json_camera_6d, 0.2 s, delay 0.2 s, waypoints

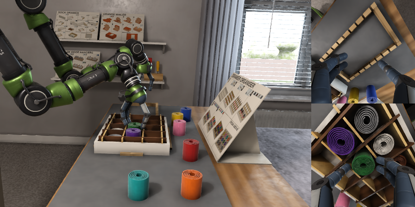R -81 77 1060, -5 97 25, -82 -18 54, 59, tips 0 -38 145, 12 38 147, -12 38 146. L -64 -78 1463, -3 97 24, 73 -14 67, 72, tips 0 45 146, 12 -44 147, -12 -44 147. Base. Camera 415, 4 -97 -24
{"right": {"position": [-0.081, 0.077, 1.060], "rotation": [-0.567, 0.177, -0.804, -0.822, -0.177, 0.541], "gripper": 0.059, "thumb": [0.000, -0.038, 0.145], "index": [0.012, 0.038, 0.147], "middle": [-0.012, 0.038, 0.146]}, "left": {"position": [-0.064, -0.078, 1.463], "rotation": [-0.683, -0.197, 0.704, 0.730, -0.139, 0.669], "gripper": 0.072, "thumb": [0.000, 0.045, 0.146], "index": [0.012, -0.044, 0.147], "middle": [-0.012, -0.044, 0.147]}, "base": [0.000, 0.000, 0.000]}

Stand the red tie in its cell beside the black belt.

{"right": {"position": [-0.081, 0.072, 1.059], "rotation": [-0.574, 0.179, -0.799, -0.818, -0.167, 0.551], "gripper": 0.072, "thumb": [0.000, -0.045, 0.145], "index": [0.012, 0.044, 0.147], "middle": [-0.012, 0.044, 0.146]}, "left": {"position": [-0.064, -0.078, 1.463], "rotation": [-0.682, -0.198, 0.704, 0.730, -0.139, 0.669], "gripper": 0.072, "thumb": [0.000, 0.046, 0.146], "index": [0.012, -0.045, 0.147], "middle": [-0.012, -0.045, 0.147]}, "base": [0.000, 0.000, 0.000]}
